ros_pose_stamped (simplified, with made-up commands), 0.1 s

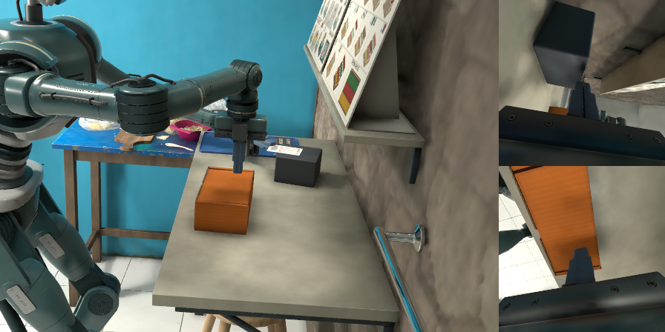R 501 -157 129, 0 0 -100, 100 -10 0, 0. L 610 172 76, 56 -83 0, 0 0 100, 0. Base. Camera 413 -1416 603, 8 93 -35, 100 -6 7
right_pose: {position: {x: 0.5008, y: -0.1569, z: 0.1287}, orientation: {x: 0.740, y: 0.672, z: -0.001, w: 0.001}}
right_gripper: {position: 0.0000}
left_pose: {position: {x: 0.6102, y: 0.1717, z: 0.0757}, orientation: {x: 0.677, y: 0.209, z: 0.209, w: 0.674}}
left_gripper: {position: 0.0003}
base: {forward: 0.0000, left: 0.0000, turn_left: 0.000}

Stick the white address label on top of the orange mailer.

right_pose: {position: {x: 0.5007, y: -0.1569, z: 0.1288}, orientation: {x: 0.741, y: 0.672, z: -0.001, w: 0.001}}
left_pose: {position: {x: 0.6028, y: 0.1660, z: 0.0889}, orientation: {x: 0.684, y: 0.211, z: 0.207, w: 0.667}}
left_gripper: {position: 0.0020}
base: {forward: -0.0002, left: 0.0001, turn_left: 0.000}
